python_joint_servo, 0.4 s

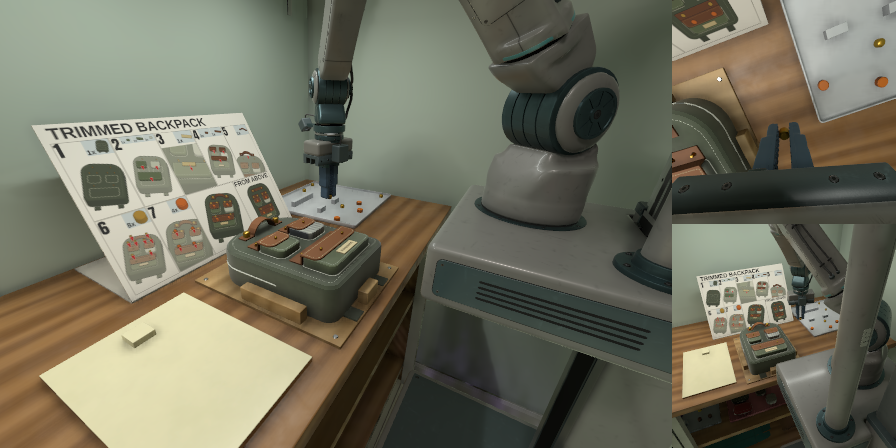R joints -45 40 -54 126 53 40 -34, 456 9 106, 0 0 -100, -21 -98 0, 11. Torso joints 554. Base. Camera 94 587 324, 46 -79 -40, -86 -51 3
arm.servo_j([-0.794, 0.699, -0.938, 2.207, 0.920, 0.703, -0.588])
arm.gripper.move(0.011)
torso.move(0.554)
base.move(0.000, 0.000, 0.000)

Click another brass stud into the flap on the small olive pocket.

arm.servo_j([-1.061, 0.678, -0.971, 2.158, 0.845, 0.761, -0.373])
arm.gripper.move(0.000)
